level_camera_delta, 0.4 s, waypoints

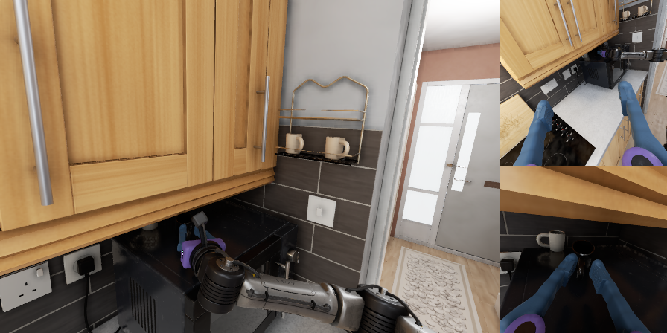R -136 280 533, -47 1 88, 87 13 47, 21. L -199 118 -244, -12 19 97, 99 0 12, 100. Camera 332, 1 20 98, 100 -5 0

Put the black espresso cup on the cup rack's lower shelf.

R476501543500500501500 L499500500
